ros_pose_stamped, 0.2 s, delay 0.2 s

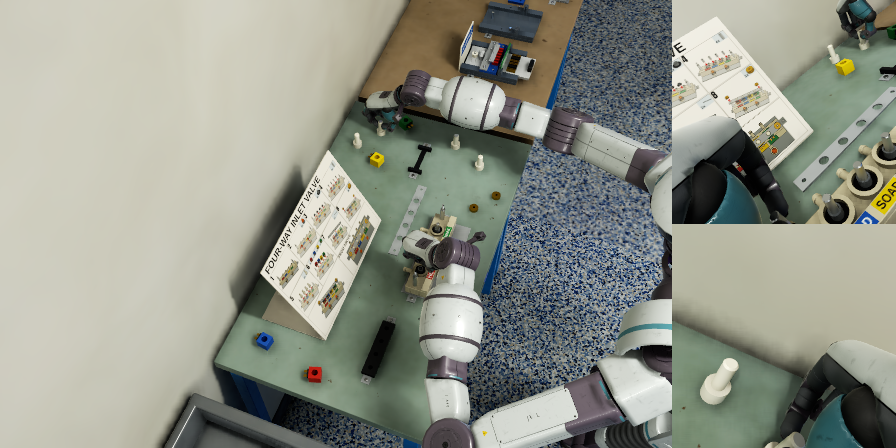R 958 -507 31, 2 -3 -100, 97 -24 3, 2, tips 24 41 133, 27 71 135, 9 55 79. L 657 -36 86, 7 -10 -99, -94 33 -10, 0, tips 24 -44 132, 27 -69 135, 8 -56 79. Base. Camera 335 975 1772, 28 -50 -82, -91 -40 -7
right_pose: {position: {x: 0.9583, y: -0.5071, z: 0.0313}, orientation: {x: 0.787, y: 0.617, z: 0.001, w: 0.018}}
right_gripper: {position: 0.0017}
right_thumb: {thumb_x: 0.0241, thumb_y: 0.0412, thumb_z: 0.1327}
right_index: {index_x: 0.0274, index_y: 0.0714, index_z: 0.1353}
right_middle: {middle_x: 0.0085, middle_y: 0.0552, middle_z: 0.0789}
left_pose: {position: {x: 0.6566, y: -0.0360, z: 0.0856}, orientation: {x: -0.577, y: 0.814, z: -0.061, w: 0.002}}
left_gripper: {position: 0.0000}
left_thumb: {thumb_x: 0.0237, thumb_y: -0.0437, thumb_z: 0.1324}
left_index: {index_x: 0.0273, index_y: -0.0689, index_z: 0.1354}
left_middle: {middle_x: 0.0085, middle_y: -0.0556, middle_z: 0.0785}
base: {forward: 0.0000, left: 0.0000, turn_left: 0.000}

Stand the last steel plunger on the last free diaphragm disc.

right_pose: {position: {x: 0.9586, y: -0.5071, z: 0.0313}, orientation: {x: 0.787, y: 0.617, z: 0.001, w: 0.018}}
right_gripper: {position: 0.0001}
right_thumb: {thumb_x: 0.0253, thumb_y: 0.0464, thumb_z: 0.1308}
right_index: {index_x: 0.0282, index_y: 0.0663, index_z: 0.1330}
right_middle: {middle_x: 0.0085, middle_y: 0.0546, middle_z: 0.0796}
left_pose: {position: {x: 0.6571, y: -0.0360, z: 0.0712}, orientation: {x: -0.577, y: 0.814, z: -0.064, w: 0.003}}
left_thumb: {thumb_x: 0.0244, thumb_y: -0.0485, thumb_z: 0.1305}
left_index: {index_x: 0.0286, index_y: -0.0645, index_z: 0.1330}
left_middle: {middle_x: 0.0084, middle_y: -0.0552, middle_z: 0.0792}
